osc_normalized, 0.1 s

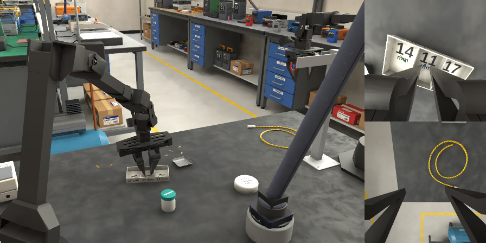R 394 -469 198, -4 1 -100, -1 100 1, 66. L 335 158 15, 4 -5 -100, 7 100 -5, 16. Camera -417 434 513, 82 -42 -40, -46 -89 1

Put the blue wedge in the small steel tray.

[0.000, 0.000, 0.000, 0.000, 0.000, 0.000, -1.00, 0.000, 0.000, 0.000, 0.000, 0.000, 0.000, 0.94]
